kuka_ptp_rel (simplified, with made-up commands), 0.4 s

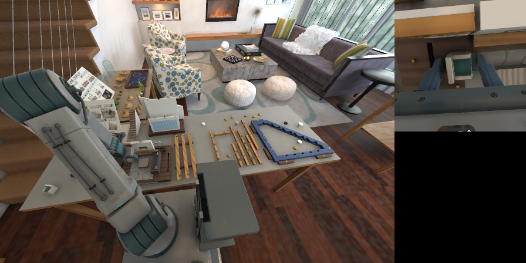R joints 53 32 -5 131 -52 8 -95, 261 -374 45, 0 -26 -97, -100 1 0, 55. Torso joints 511. Base. Head -97 49. Camera -86 72 740, -8 -66 -75, -99 12 0

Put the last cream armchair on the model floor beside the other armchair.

PTP_REL {A1 4.26, A2 -2.78, A3 4.79, A4 0.23, A5 1.65, A6 3.32, A7 -2.68}
